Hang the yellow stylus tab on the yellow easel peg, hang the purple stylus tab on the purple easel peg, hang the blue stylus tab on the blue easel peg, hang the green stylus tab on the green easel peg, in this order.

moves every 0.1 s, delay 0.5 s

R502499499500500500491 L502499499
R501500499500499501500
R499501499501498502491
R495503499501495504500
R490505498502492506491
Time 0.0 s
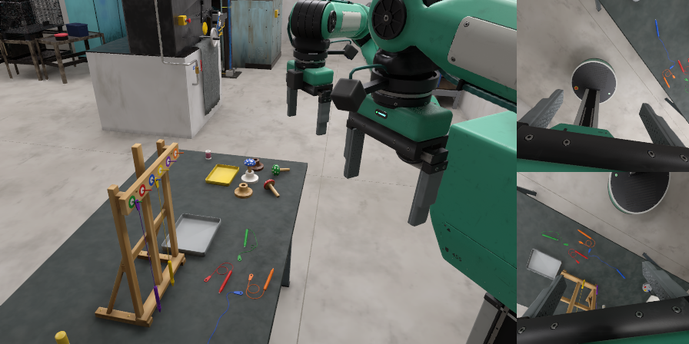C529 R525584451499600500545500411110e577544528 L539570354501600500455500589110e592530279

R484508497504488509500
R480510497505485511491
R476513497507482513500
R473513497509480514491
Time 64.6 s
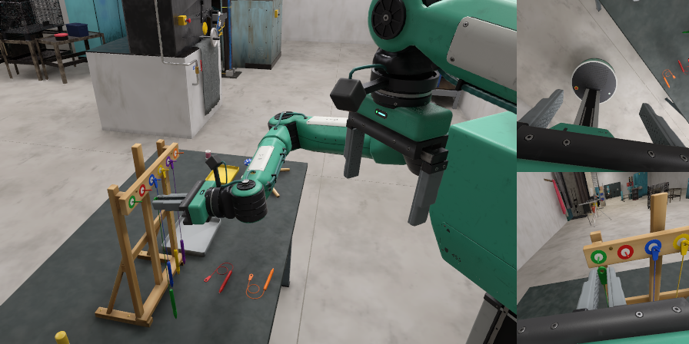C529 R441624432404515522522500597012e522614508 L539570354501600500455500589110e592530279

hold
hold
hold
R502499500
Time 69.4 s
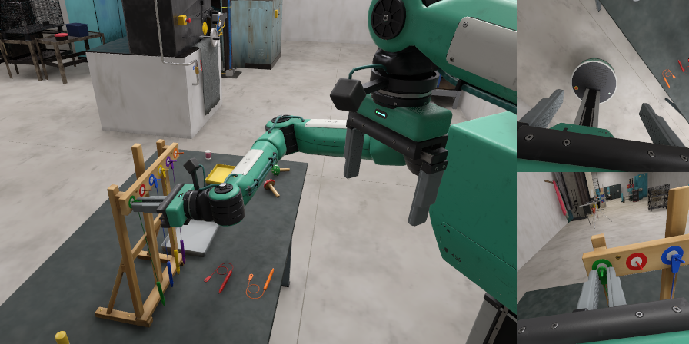C529 R429627433404515522522499598012e520615506 L539570354501600500455500589110e592530279

hold
hold
hold
hold
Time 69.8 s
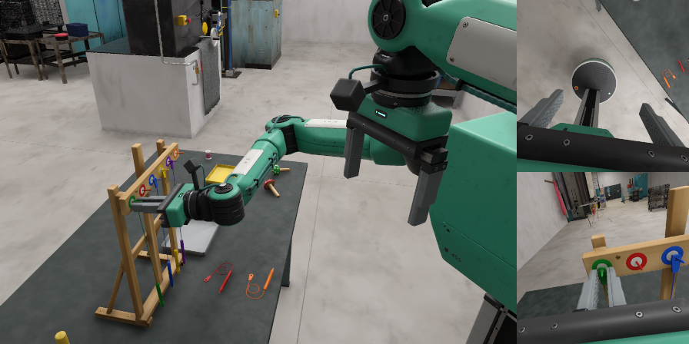C529 R429627433404515522522499598012e520615506 L539570354501600500455500589110e592530279

R504498499
R509498498
R517496496
R525495494500500500506
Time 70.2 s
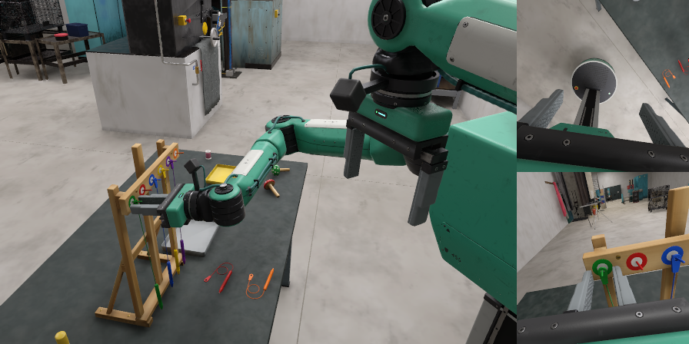C529 R430626433403514522522500598028e520615506 L539570354501600500455500589110e592530279

R533494493
R539494492500500500516
R541495492
R539496492500500500513
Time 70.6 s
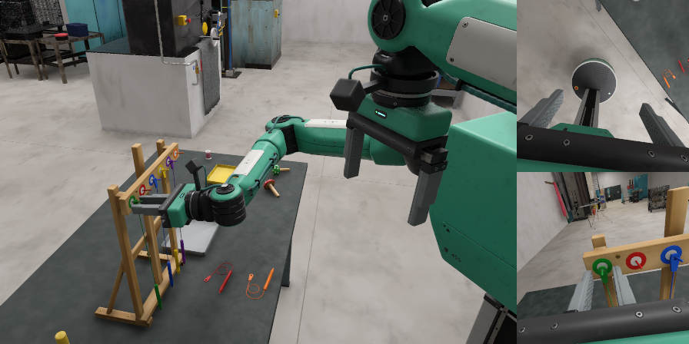C529 R431626433403514522522500597028e520615506 L539570354501600500455500589110e592530279

R530496494
R519497496
R510499498
hold
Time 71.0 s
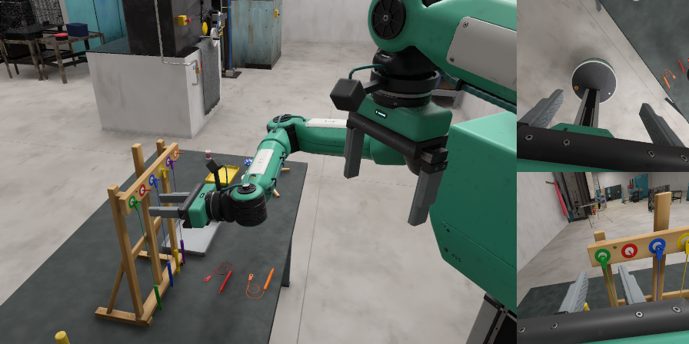C529 R444624430403514522522500598047e521615507 L539570354501600500455500589110e592530279

R502499499
hold
hold
hold
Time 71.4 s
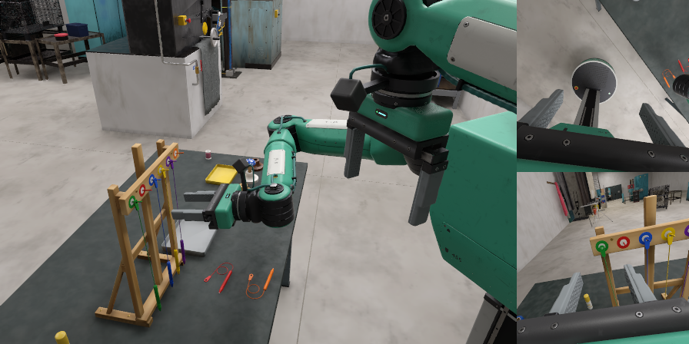C529 R456623427403514521522500598060e522616507 L539570354501600500455500589110e592530279

hold
hold
hold
hold
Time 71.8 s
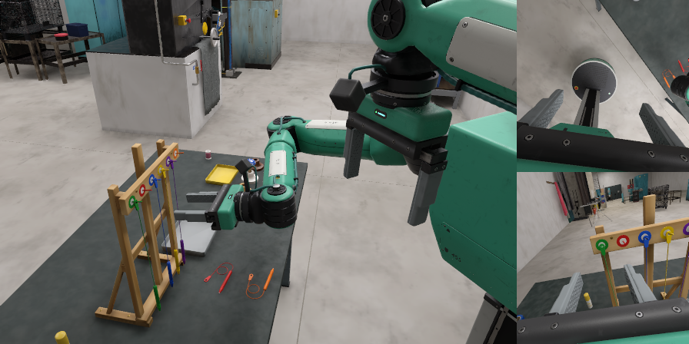C529 R457623427403514522522500598060e522616507 L539570354501600500455500589110e592530279

hold
hold
hold
hold
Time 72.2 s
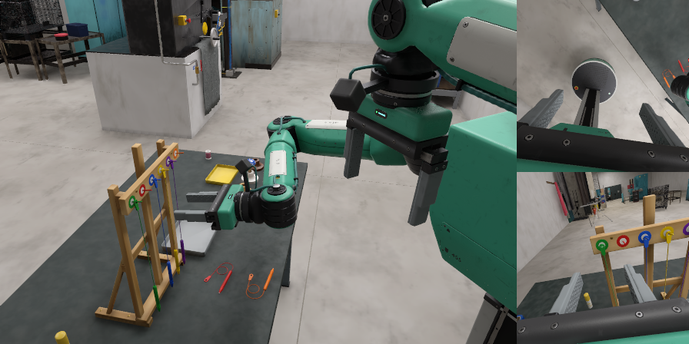C529 R457623427403514522522500598060e522616507 L539570354501600500455500589110e592530279

hold
hold
hold
hold
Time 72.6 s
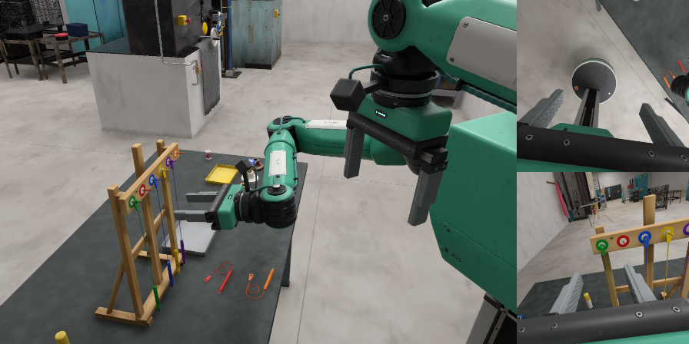C529 R457623427403514522522500598060e522616507 L539570354501600500455500589110e592530279

hold
hold
hold
hold
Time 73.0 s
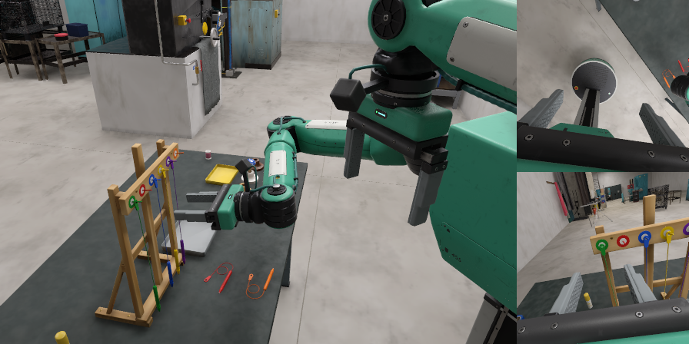C529 R457623427403514522522500598060e522616507 L539570354501600500455500589110e592530279

done
